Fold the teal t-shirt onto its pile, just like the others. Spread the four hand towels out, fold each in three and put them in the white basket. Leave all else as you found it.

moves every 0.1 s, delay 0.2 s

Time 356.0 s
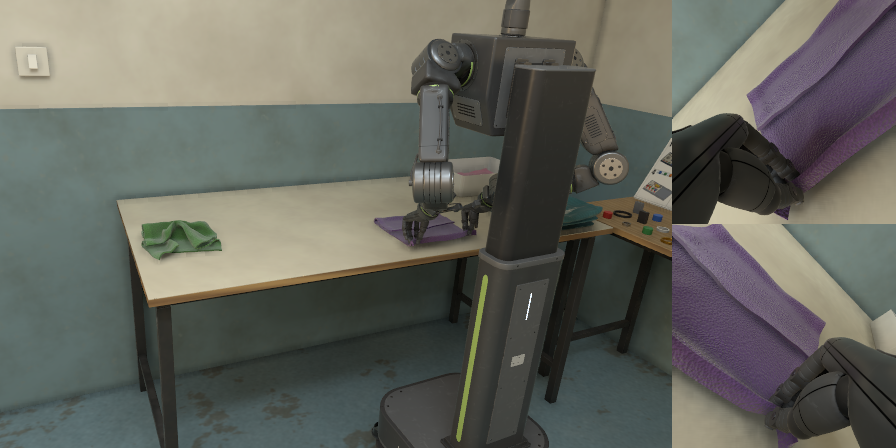C521 R614653664499600501457498590001t511530606i516544606m503544606r489539602l477540592e695588625 L569653641499600502543502410001t512469606i517456606m503455606r490462603l477460592e557585551

R489471522495500498500e491510520 L489470523495500497500
R488472525495500498500 L488471526495500497500
R487475528495499498500 L487474528495500498500e488516528
R486478530495499498500e477515518 L486478530495500498500
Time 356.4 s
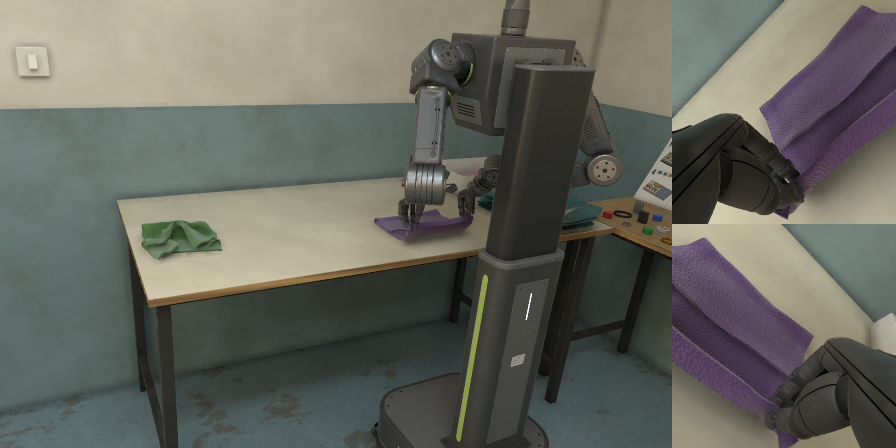C521 R611643671502600496457505590001t511530606i516544606m503544606r489539602l477540592e692591630 L566643647502600496544495410001t512470606i518456606m503455606r490462603l477460592e554588556

R485485532495500497500e471515513 L485485532495500498500
R484492533495500497500e468515514 L484492534495500497500
R484498534494500497500 L484498535494501497500
R483502535494500497500 L483502536494501497500
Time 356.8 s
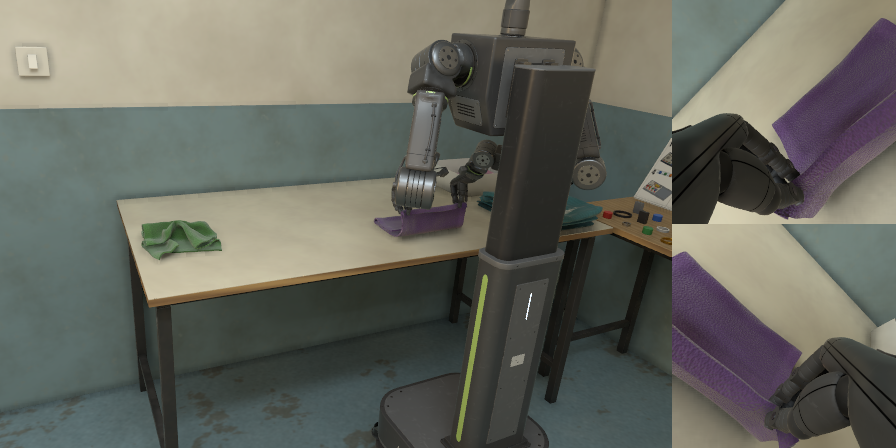C521 R606638680505599490457511590001t511530606i516544606m503544606r489539602l477540592e684595636 L561637657505599490544489411001t512470606i517457606m503455606r490462603l477460592e551594567

R484505535494500497500e466511521 L484505536494500497500
R485508533494500498500e460510509 L484508534494500497500
R486512529494500498500e465508511 L486513531494500497500
R487517526495500498500e477505522 L487517527495500498500
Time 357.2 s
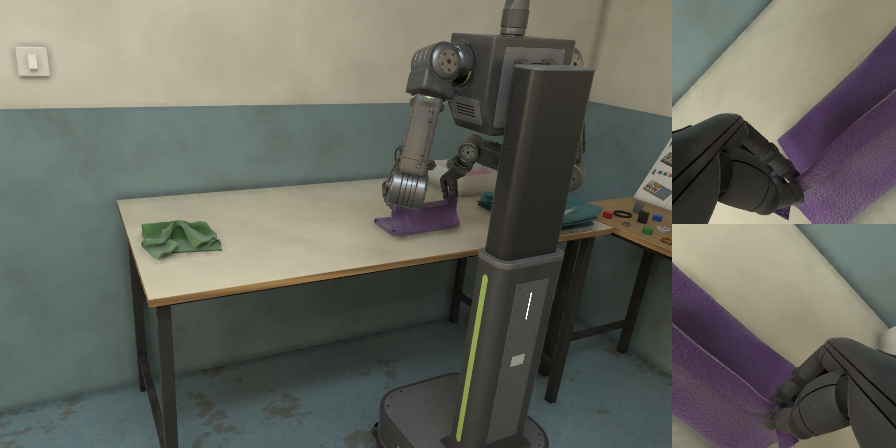C521 R600639692509598483457519588001t511530606i516544606m503544606r489539602l477540592e673599642 L555639669508598483543481412001t512470606i517457606m503455606r490462603l477460592e548598581

R489523523496500498500e490501535 L489524524496500498500
R491528522496500498500e494499536 L490528521496500498500
R494528517e494498527 L492528517
R496524513498500499500 L495524512498500499500
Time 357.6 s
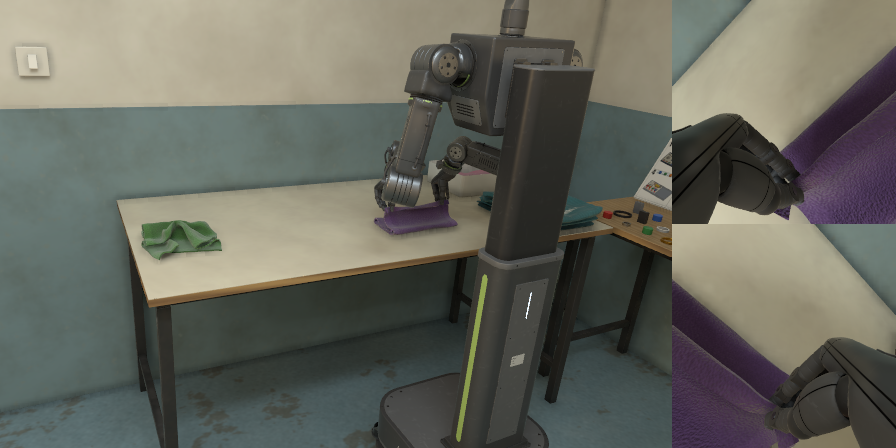C521 R596646699511597477458525587001t511530606i516544606m503544606r489539602l477540592e666600651 L551646677511597477542475413001t512470606i517457606m503455606r490462603l477460592e547600591

R497515506 L497515506
L499508501
hold
hold
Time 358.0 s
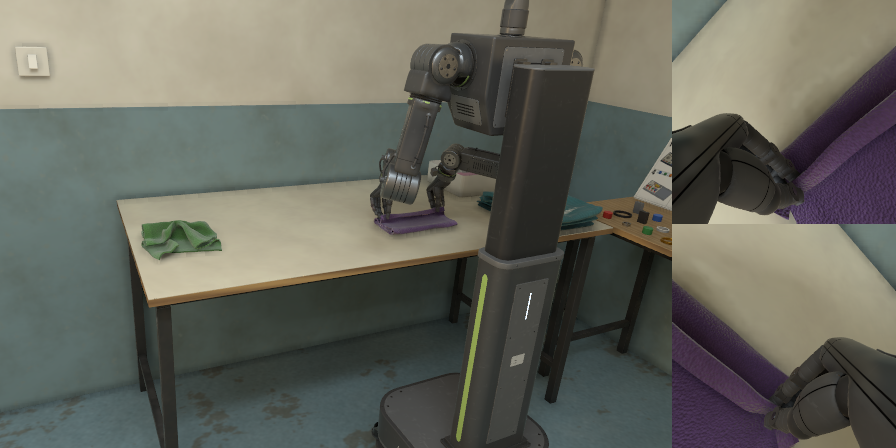C521 R595652703512596475458528586001t512530606i516544606m503544606r489539602l477540592e664600655 L550652680512596475541472413001t512470606i517457606m503455606r490462603l477460592e547600595

hold
hold
hold
R501499499
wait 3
Rt503523491i501489496m501496498r500502501l499502501 Lt503477491i499510496m501505497r500498500l499498500
Rt502508496i502502499m500505499r500507500l498509501 L500499499501500500500t502492496i500498499m501496499r499491501l497490501
R500500500501500501500t501491499i501514500m500512500r499519501l499522501 L500499500t501509499i500486501m500484501r499477502l498481501
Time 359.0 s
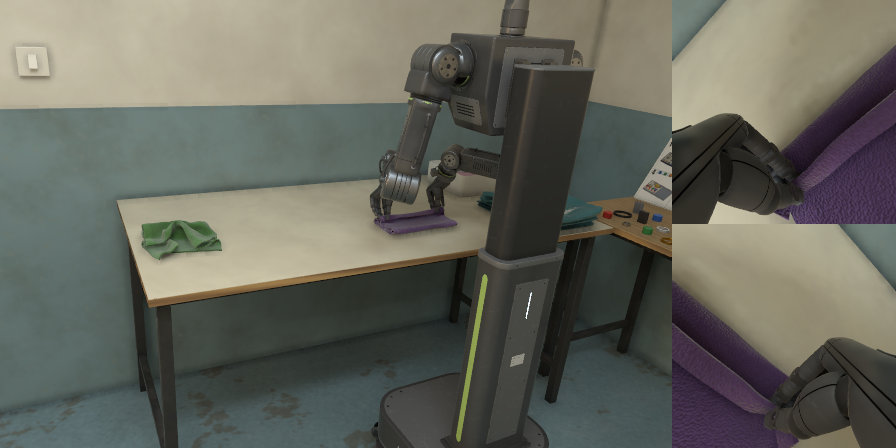C521 R595652703512596475458527587001t512530606i516544606m503544606r489539602l477540592e665600655 L550652680512596475541473413001t512470606i517457606m503455606r490462603l477460592e547600595

R500499500502500501500t500485499i499518499m500515500r500520500l501522499 L500499500502500501500t501515499i500484500m500483500r499476501l500481500
R500499500t500482500i499517499m500513500r501514500l502515499 L500499500502500501500t500518499i500484499m500485499r501486499
R500499500502500501500t500490500i500509500m500509500r501508499 L500499500502500501500t500510500m500494499r501494498l501493499
R500499500502500501500t500497500i500503500r500505500l500502500 L500499500502500501500t500503500i500496499l501495499
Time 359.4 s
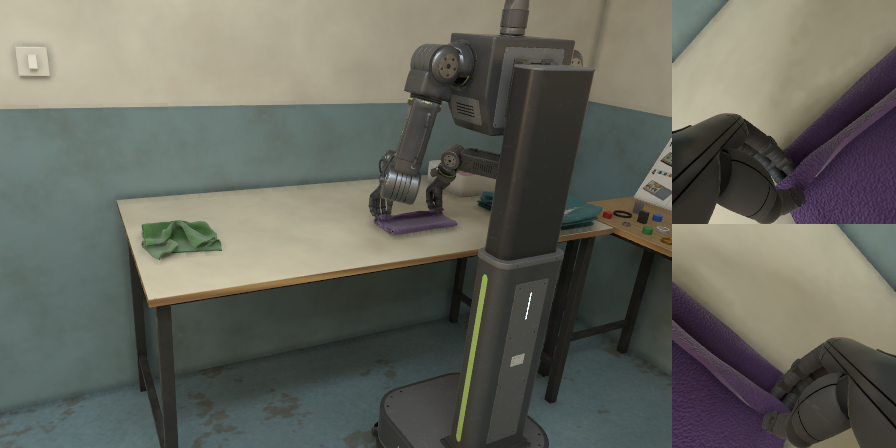C521 R595652703511597476458526587024t513521605i518558606m503557606r489557603l476561593e665600654 L550652680512597477542474413024t513479605i517443606m503440606r488439604l475441592e547600595

R500499500503500501500 L500500500502500501500i500499500
R500499500r500502500 L500500500502500501500l501498500
R500499500 L500500500
hold
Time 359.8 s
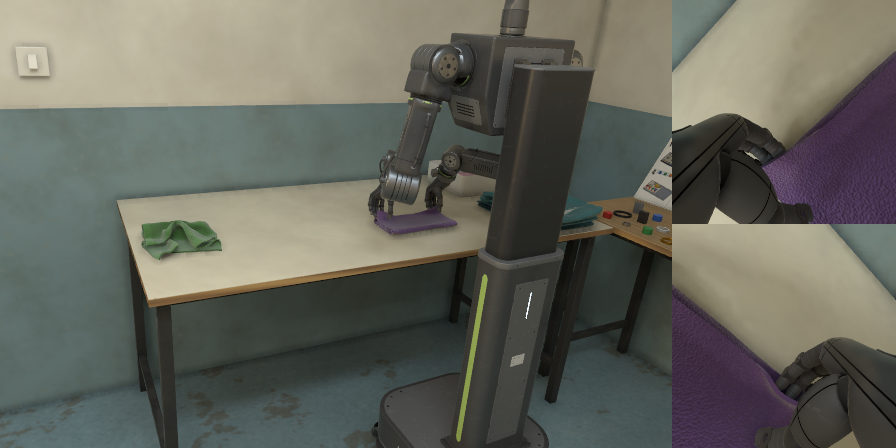C521 R595652703511597479458524587036t513515605i517563605m503563605r489563603l477565592e665600654 L549652681510597479542476412035t513485604i517437605m503436605r489436602l477435591e547600594

hold
R497498505501500501500t500498500i500502500m500503500r500502500l500503500 L498497505501500501500t500503500i500497500m500497500r500497500l500497500
R494495510t500495500i500505500m500505500r500505500l500506500 L496495510t500505500i500495500m500495500r500495500l500496500
R492493514502500501500m500505500r500505500 L495493515502500501500l500496500
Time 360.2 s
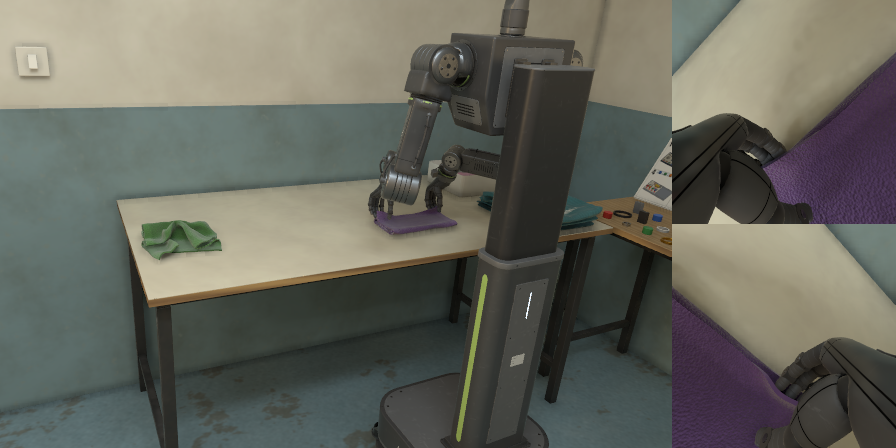C521 R594652704510597480458523588036t513515605i517564605m503564605r490564602l476566592e665600654 L549652681510597480542477412036t513485604i517436605m503436605r489436602l477434592e547600594

R491493513503500501500e495498514 L497493516503500501500l500497500
R492495508504500502500e500498513 L502494512504500501500
R493497501504500502500e503498509 L508496508504500502500t500501500
R495499495503500502500e504500502 L513498503504500502500e504501500
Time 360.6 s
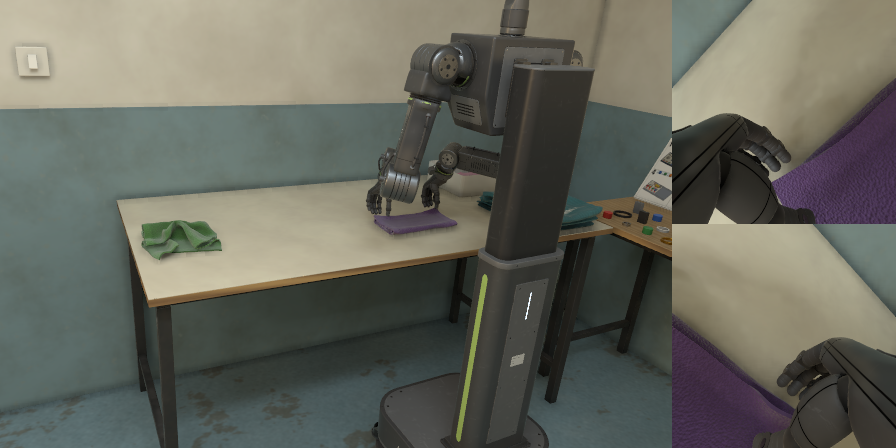C521 R591650708509598482457520588045t513511605i517568605m503569605r490569602l476571592e663600658 L548650686509598482542480412045t513489604i517432605m503432605r489431602l477429592e547600598

R497499492503500502500e503500498 L514500500e502501499
R498500493 L510500499502500501500e500500499
Le499500500
hold
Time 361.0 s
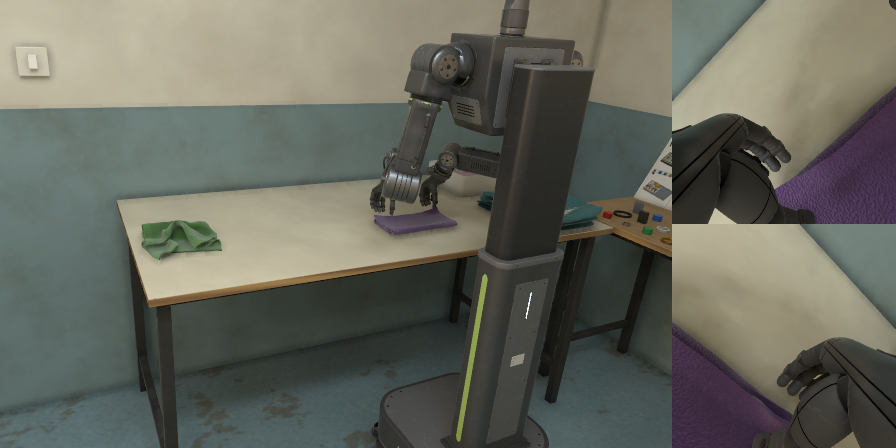C521 R590650707507599486457516589046t513511605i517568605m503569605r490569602l476571592e665600658 L552650687507599485543484411045t513490604i517432605m503432605r489431602l477429592e548600597

hold
hold
R501505499 L501506499
R501511498 L501512498
R501517498 L502517498
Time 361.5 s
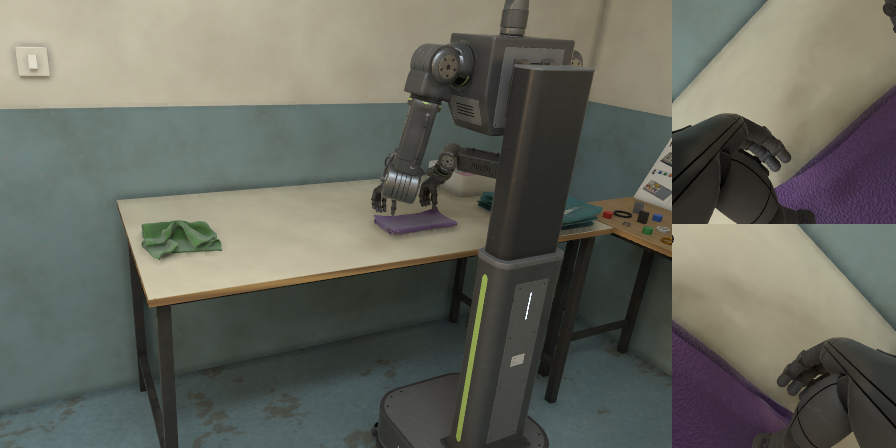C521 R590650706507599486457516589046t513510605i517568605m503569605r490569602l476571592e665600658 L552650687507599486543484411045t513490604i517432605m503432605r489431602l477429592e548600597

R501518498 L501518498
R501516499 L501516498
R501513499 L500513498
R500508499 L500509498
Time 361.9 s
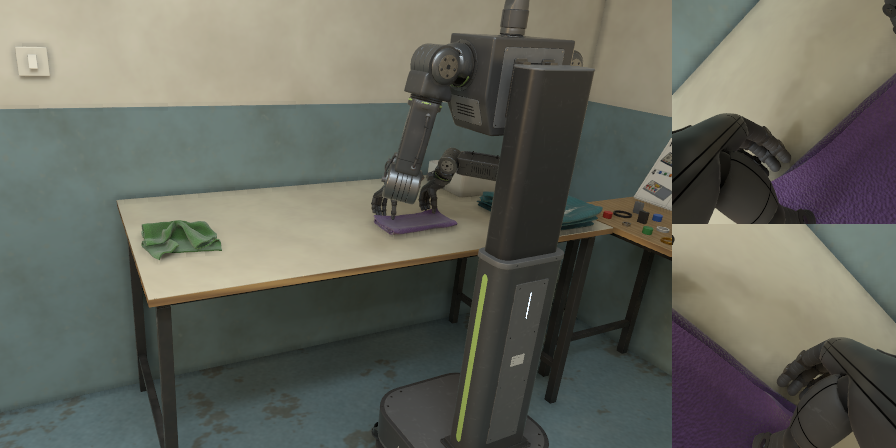C521 R590655706507599486457516589046t513510605i517568605m503569605r490569602l476571592e664600657 L552655687507599486543484411045t513490604i517432605m503432605r489431602l477429592e549600598

R500505499 L500505499
R500502499
hold
Rt500499500 Li500499500
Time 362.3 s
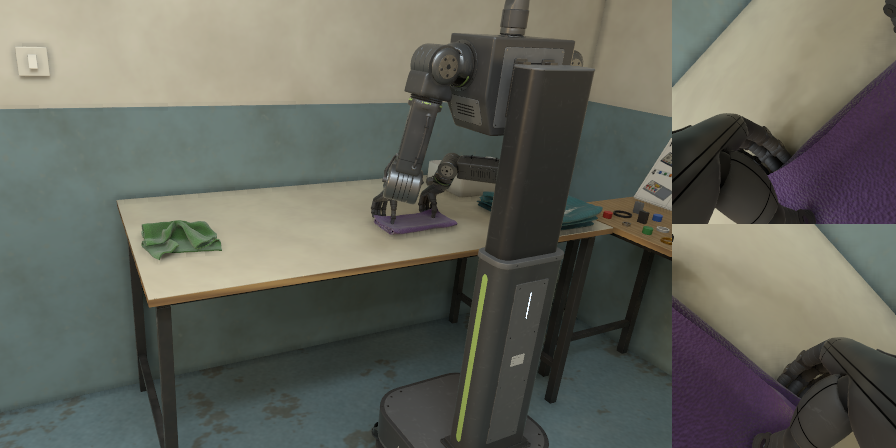C521 R590658706507599486457516589046t513510605i517568605m503569605r490569602l476571592e664600657 L552658687507599486543485411045t513490604i517432605m503432605r489431602l477429592e549600598

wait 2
Rm501500500 Li501498501m500499501
Rt500505500i500495500m500495500r500495500l500497500 Lt500495500i500505500m500505500r500505500l500505500
Rm500495500
Ri500495500m500495500r500495500l500497499 Lt500495500i500505500m500505500r500505500l500505500
Rt500505500i500495500m500495500r500495500l500497499 Lt500495500i500504500m500505500r500505500l500505500
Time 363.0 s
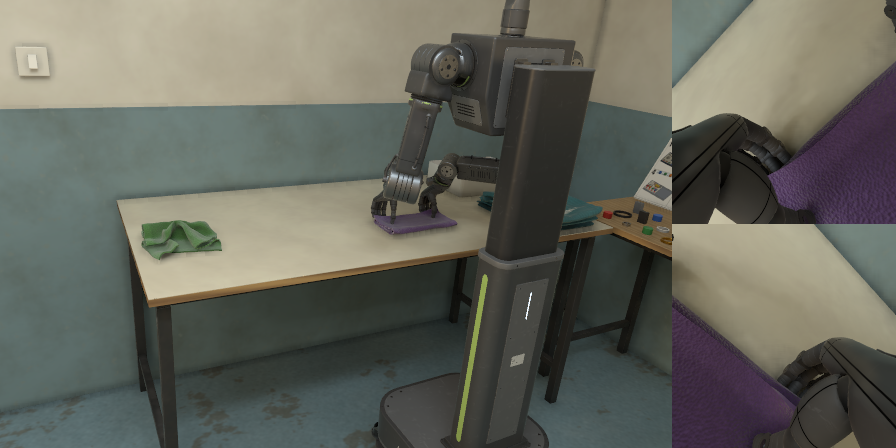C521 R590658706507599486457515589041t512512605i517565605m503565605r490565602l477568592e664600657 L552658687507599486543485411041t513489604i517435605m503435605r489435602l477433592e549600598

Ri500495500m500495500r500495500l500496500 Li500504500m500505500r500506500l500505500
Rt500505500i500495500m500495500r500495500l500494500 Lt500495500i500504500m500505500r500506500l500505500
Rt500505500i500495500m500495500r500495500l500494500 Lt500495500i500504500m500505500r500506500l500505500
Rt500506500i500495500m500495500r500495500l500495500 Lt500494500i500504500m500505500r500506500l500505500
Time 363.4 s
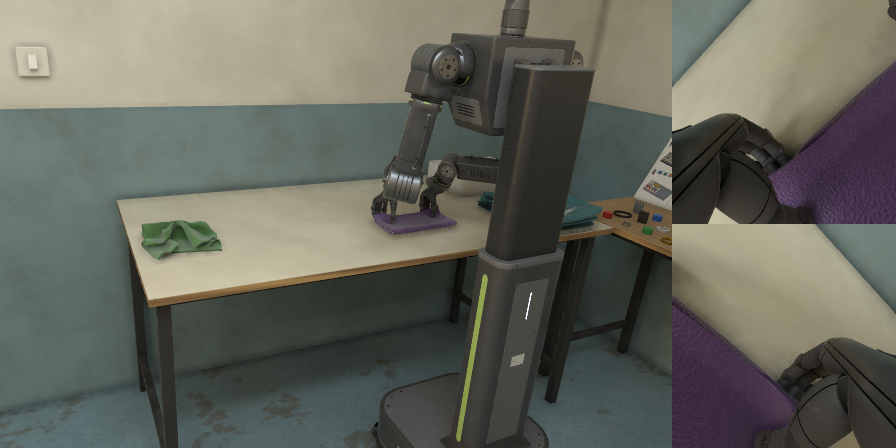C521 R590658706507599486457516589033t512514605i517559605m503559605r490560602l476563592e664600657 L552658687507599486543484411034t513487605i517440605m503441605r489441603l477439592e549600598

Rt500506500i500495500m500495500r500495500l500495500 Li500504500m500505500r500506500l500505500
Rt500507500i500495500m500495500r500495500l500495500 Lt500494500i500504500m500505500r500506500l500505500
Rt500507500i500494500m500495500r500495500l500495500 Lt500498499i500504500m500505500r500506499l500505500
Rt500508499i500494500m500495500r500494500l500495500 Li500504500m500505500r500507499l500505500
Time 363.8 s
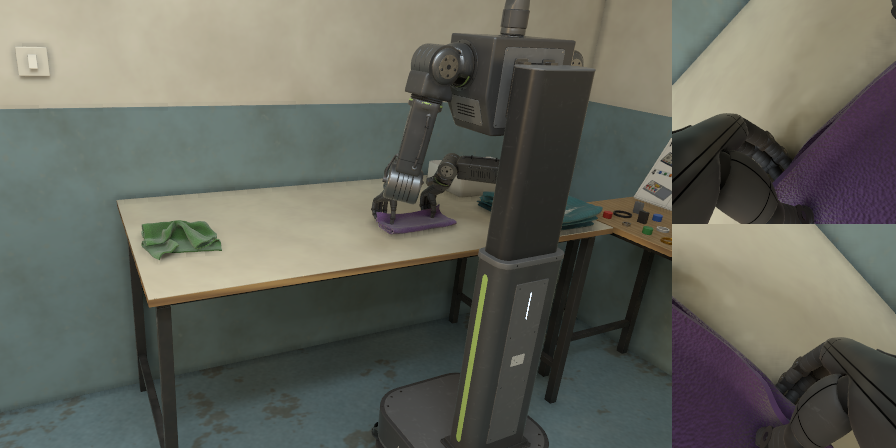C521 R590658706507599486457516589024t512517605i517553606m503553605r490554602l476557592e664600657 L552658687507599486543484411028t513486605i517444605m503447605r489448603l477445592e549600598

Rt500509499i500494500m500494500r500494500l500495500 Lt500498500i500504500m500505500r500506499l500505500
Rt500509499i500494499m500494499r500494500l501495500 Li500504500m500505500r500505500l500506500
Rt500503499i500493499m500494499r500494500l501495500 Li500504500m500505500r500505500l500506500
Ri500493499m500494499r500494500l500495500 Li500505500m500505500r500505500l501506500
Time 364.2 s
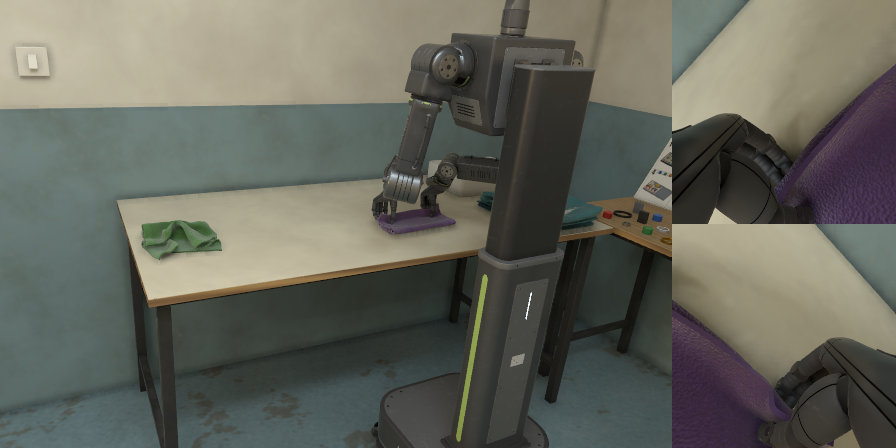C521 R590658706507599486457516589015t512520605i518548606m503547606r490547603l477550592e664600657 L552658687507599486543484411023t513487605i517449605m503453605r489455602l476451592e549600598

Ri500493499m500494500r500494499l500495500 Li500505500m500506500r500506500l501506500
Ri500493498m500494500r500495499l500495500 Li500505500m500506500l501505500
Rt500509499i500495499m500498499l500494500 Li500505500m500505499
Rt501519496i499491497m501496497 Li500505499
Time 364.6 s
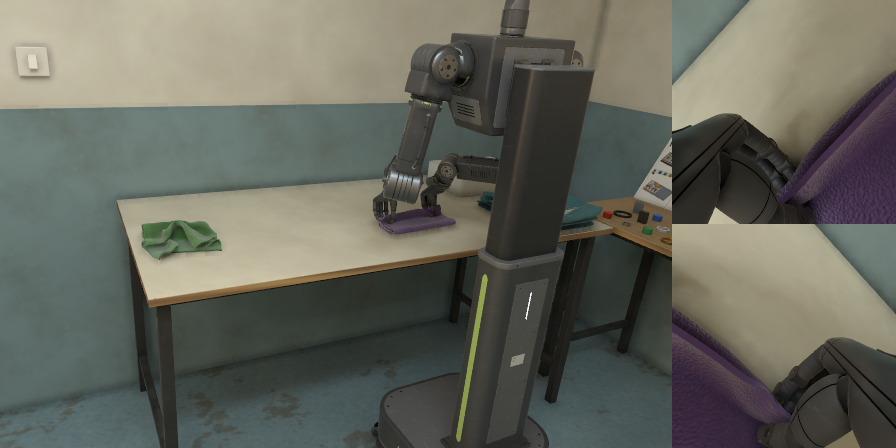C521 R590658706507599486457516589013t512518605i518544606m503542606r489540602l477544592e664600657 L552658687507599486543484411018t513488605i517455605m503459606r489460603l477459592e549600598

Rt502528492i498487494m501494496 Li500506498
Rt503531490i498485494m501492496 Lt500486499i500504499m501504499
Lt501476495i499507497m501506497
Lt502468492i499511495m501508496
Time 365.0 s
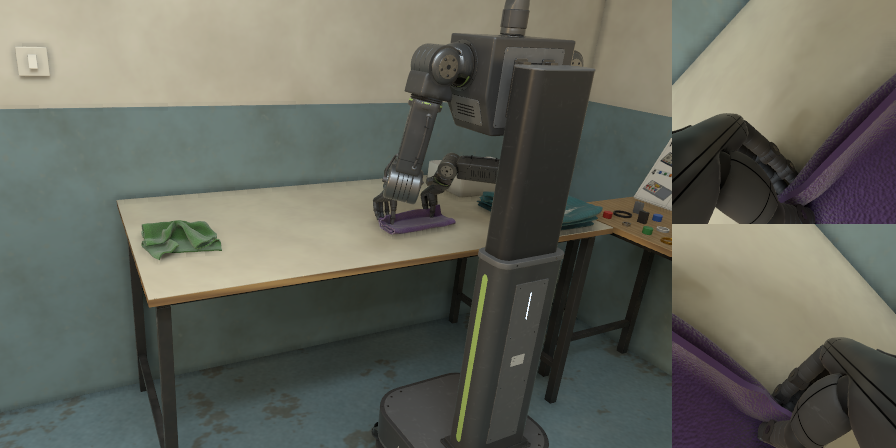C521 R590658706507599486457516589008t514522605i516542605m504542606r489539602l477540592e664600657 L552658687507599486543484411015t513488605i518459605m503460606r489461603l477460592e549600598

Rt501528490i499485493m500491496 Lt502468490i499513494m501508495
Ri499484493
Rm501490495 Lt502471490r501501499
Rt501529489i497484492m503490495 Lt502471491
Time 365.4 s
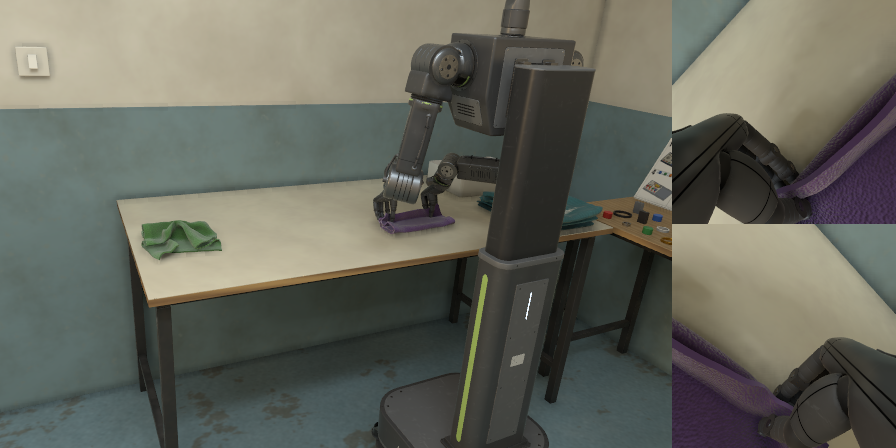C521 R590658706507599486457516589006t514523605i518542605m502542606r489539602l477540592e664600657 L553658687507599486543484411008t513481604i517460605m502461606r489461603l477460592e549600598

Rt501530489 Li500513494
hold
Lt502471490i500514493
L500501499
R501497498502500500500 L500498499502500501500
R502492496503500501500 L501493498504500501500i499514493
R503485494505500502500 L501486496506501502500
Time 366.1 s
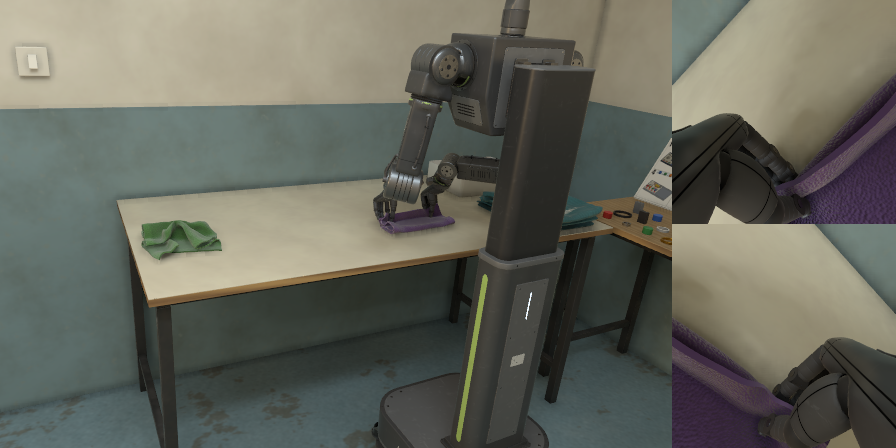C521 R590658706507599486457515589006t515523605i518542605m501541606r489539602l477540592e664600657 L553658687507599486543484411007t513480605i517460605m502460606r489460603l477460592e549600598

R504478492507501503500 L502479494507502503500
R504472491508501504500 L502472493508503504500
R504468492508500504500 L503468493508504504500
R504464492508500504500 L502463493509505503500
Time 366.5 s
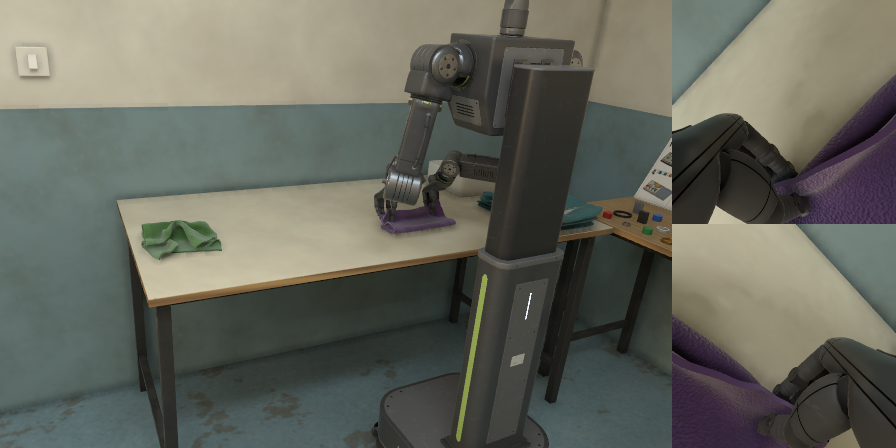C521 R591652704504600493457508590005t515524605i518542605m501541606r489539602l477540592e667600653 L553652686504600493541492409006t514479605i517460605m502460606r489460603l477460592e549600593

R504459492509500504500 L503459493510506502500
R504455492510500504500e515497492 L503455493511507501500
R504453492510500504500 L503453492511508501500
R503452493509500504500 L502452492511508501500e481492483
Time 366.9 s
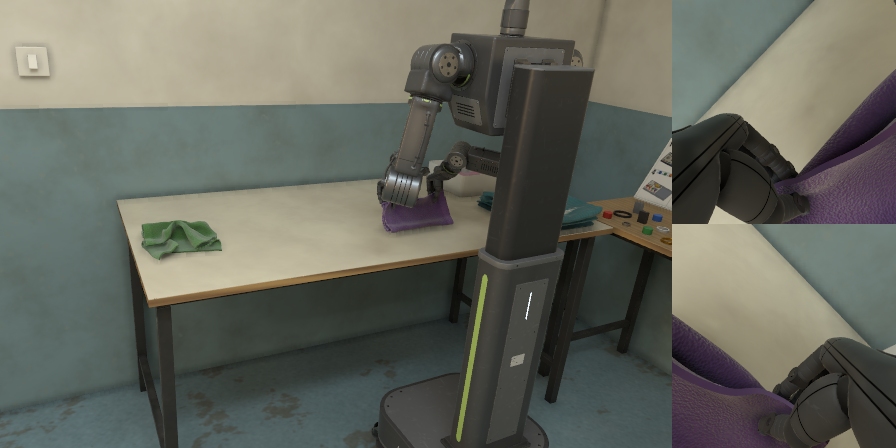C521 R592639702499600502457498590005t515524605i518542605m501541607r489539602l477540592e672599650 L554639684501600503535503407006t514479604i517459605m502460606r489460603l477460592e546599587

R503453495509500504500e503500489 L502453494511507501500e481493487
R502456500509500504500e495502481 L500455499511507501500e483494493
R500458506509500504500e487503477 L499458506510506502500e486496501
R499460514508500504500e484503488 L498460514509506503500
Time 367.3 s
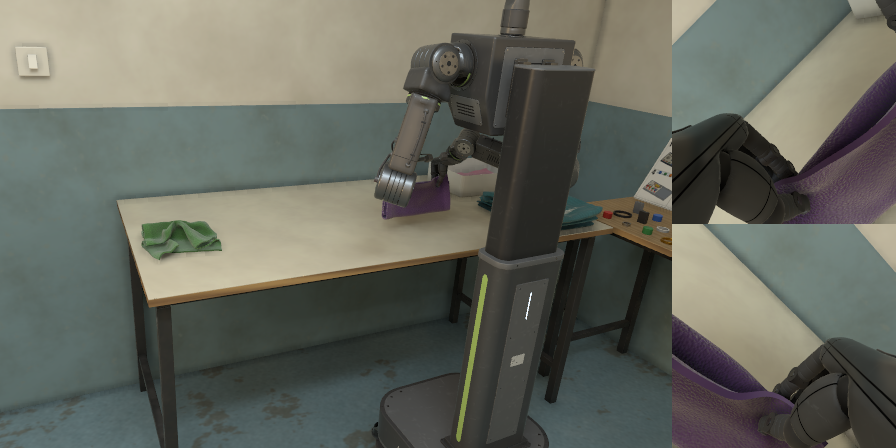C521 R592624701494599512457486589005t515524605i519542606m501541607r489539602l477540592e674599647 L554624683500599515527515405006t514478604i518459605m502460606r489460603l477460592e541597582

R498461523508500504500 L497461522509506503500
R496462532508500503500 L495462531509506503500
R494463539508500503500 L494462539509505503500
R493463546508500504500 L492464546508505503500
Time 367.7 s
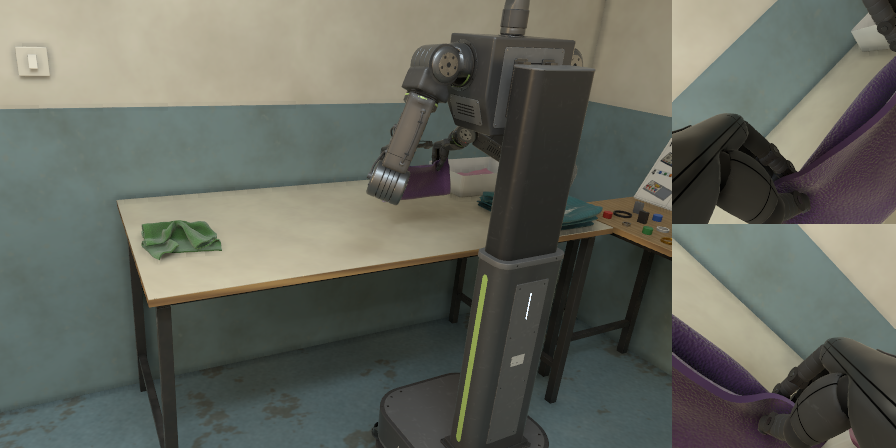C521 R591611707490597521457477587005t515525605i519543606m501542607r489539602l477540592e669600646 L553611689498597525520525405006t515477604i518458605m501459607r489460603l477460592e536596587

R493465549507500504500 L492465549508504503500
R493470545506500503500e489494543 L492470545507504502500
R495477537505501502500e493493538 L494476537505503502500
R497485523 L496485523
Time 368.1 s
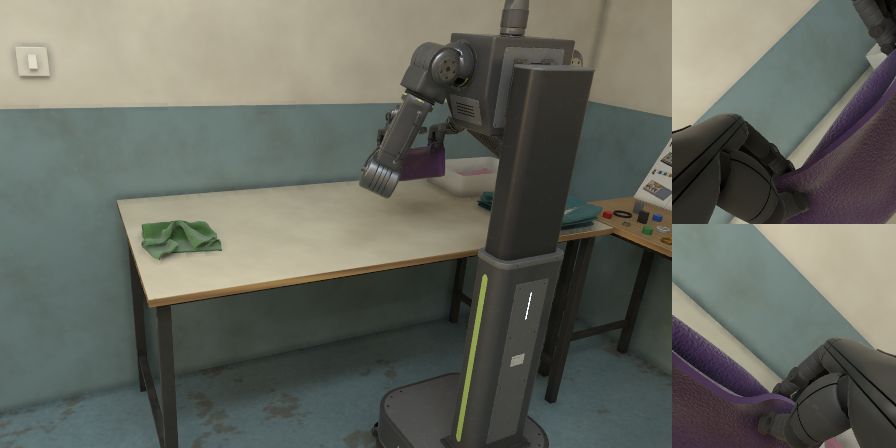C521 R588600723486595528458469585005t515525605i519543606m501542607r489539602l477540592e663600658 L550600705497594533515533407006t515477604i518458605m501459607r489460603l477460592e533596602

R499492511 Lt500474491
hold
L500498500501500500500
L500499499
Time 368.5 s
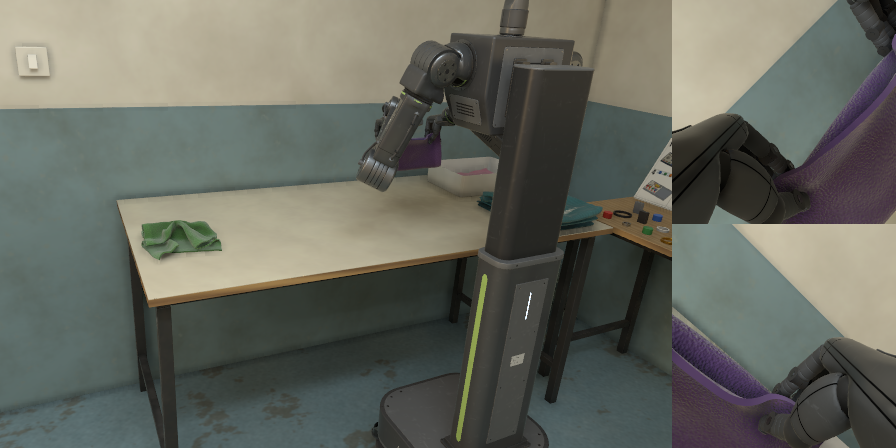C521 R587596729486594530459466585005t515525605i519543606m501542607r489539602l477540592e662598664 L549597711496593535513535407005t515477604i518457606m501459607r489460603l477460592e532595608

hold
hold
B501498500
B503491500
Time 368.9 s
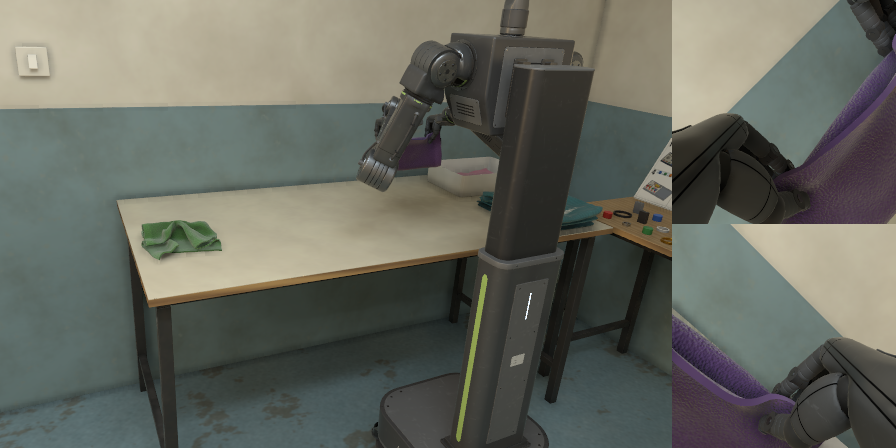C521 R587596729486594531459466585005t515525605i519543606m501542607r489539602l477540592e662598664 L549596711496593536513536408005t515476604i518457606m501459607r489460603l477460592e532595608

B507481500
B511470499
B514461499
B517452499
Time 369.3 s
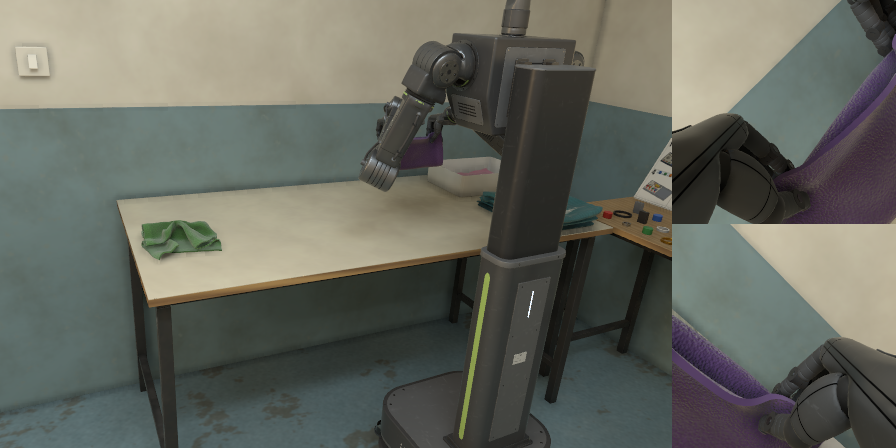C521 R592596734486594531459466585005t515525605i519543606m501542607r489539602l477540592e668598670 L553596715497593536513536408005t515476604i518457606m501459607r489460603l477460592e538595614

B520445499
B522440499
B522437499
B523436499
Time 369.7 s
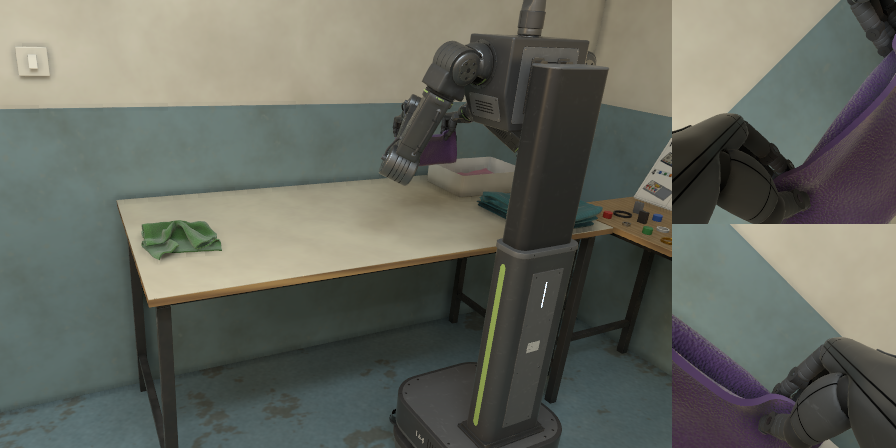C521 R609596752486594531460466585005t515525605i519543606m501542607r489539602l477540592e684598687 L571596733497593536512536408005t515476604i518457606m501459607r489460603l477460592e554595631

B523436499
B522439499
B520443499
B518448499
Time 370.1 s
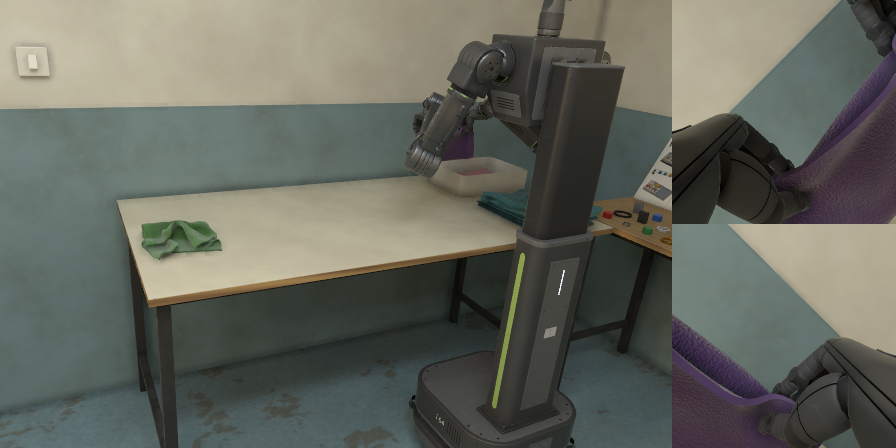C521 R630596772486594531460466585005t515525605i519543606m501542607r489539602l477540592e704598707 L592597754496593536512536407005t515476604i518457606m501459607r489460603l477460592e574595651

B516455499
B513465499
B509475499
B505485500
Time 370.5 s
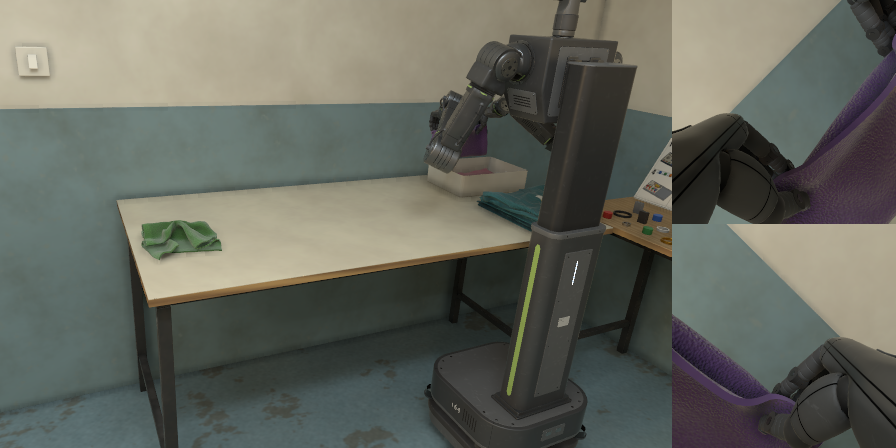C521 R646596787486594531460466585005t515525605i519543606m501542607r489539602l477540592e719598721 L607596769496593536512536407005t515476604i518457606m501459607r489460603l477460592e589595666

hold
hold
hold
hold
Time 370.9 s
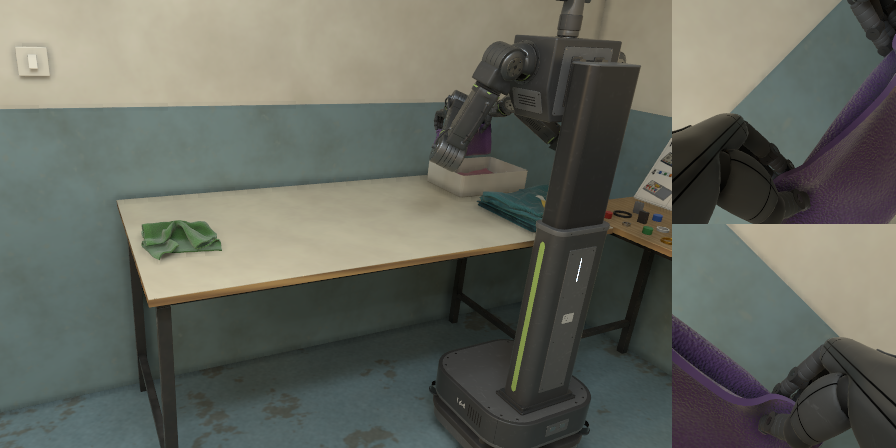C521 R648596789486594531460466585005t515525605i519543606m501542607r489539602l477540592e722598724 L609596771497593536512536407005t515476604i518457606m501459607r489460603l477460592e592595668

hold
hold
hold
hold
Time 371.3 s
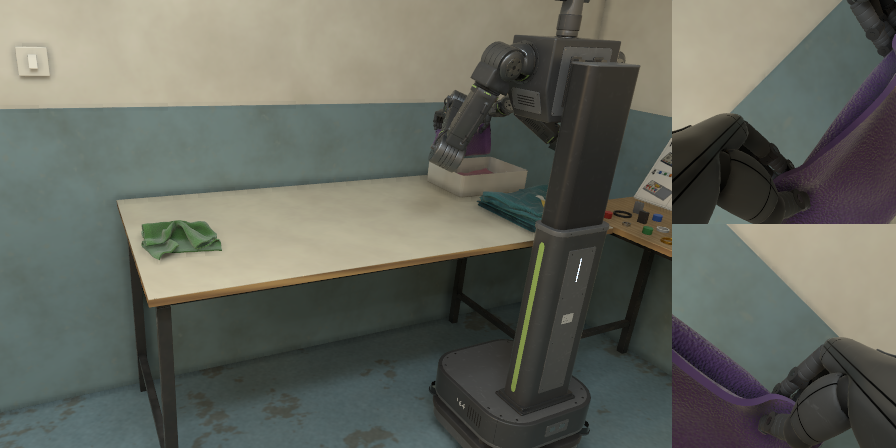C521 R648596790486594531460466585005t515525605i519543606m501542607r489539602l477540592e722598724 L609597772497593536512536407005t515476604i518457606m501459607r489460603l477460592e592595669

hold
hold
hold
R511499504 L511499504
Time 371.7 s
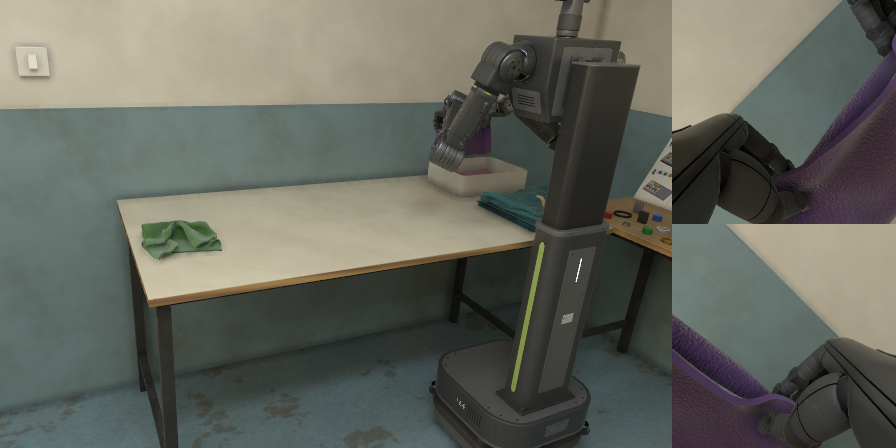C521 R647596789486594531460466585005t515525605i519543606m501542607r489539602l477540592e722598724 L609596771497593536512536407005t515476604i518457606m501459607r489460603l477460592e592595669

R523499510 L523499509
R538499517500499500500 L537499516500499500500
R548499522 L548499521e523501532
R554499525 L554498525e525498536
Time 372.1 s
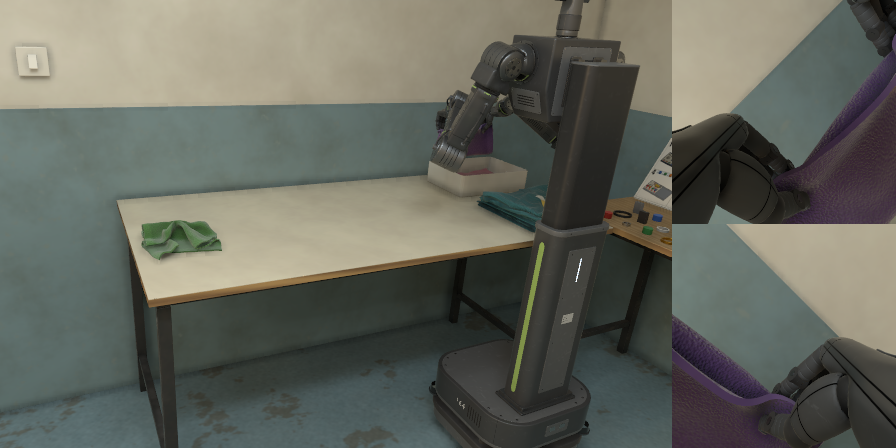C521 R653596792486594531460466585005t515525605i519543606m501542607r489539602l477540592e727597725 L614597774497593536512536407006t515476604i518457606m501459607r489460603l477460592e596596672

R555499527 L555497526e528496537
R555497528 L554496527e535496536
R553495528 L553495527501500500500e537494535
R545495524501500500500 L546495524e527491533
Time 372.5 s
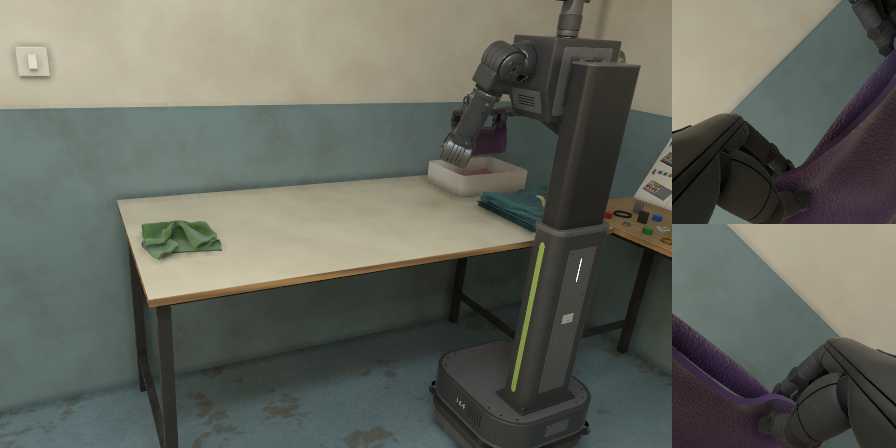C521 R670596801485594530459467585005t515525605i519543606m501542607r489539602l477540592e741593727 L632596783496593535513536407006t515476604i518457606m501459607r489460603l477460592e605595684

R535495519 L536495519e514489529
R521497512 L521497511e504491520
R510497505 L509498505
R503498501
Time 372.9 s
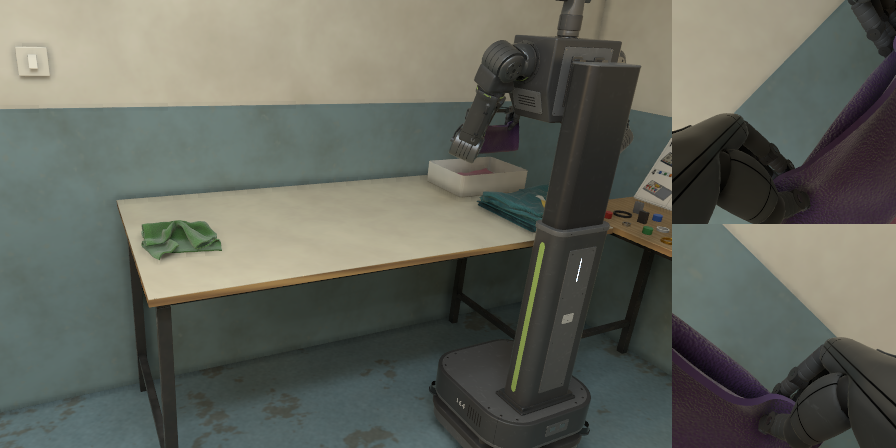C521 R683595809485594530459466585005t515525605i519543606m501542607r489539602l477540592e751588728 L645595790496593536513536408006t515476604i518457606m501459607r489460603l477460592e612592694

hold
hold
hold
hold
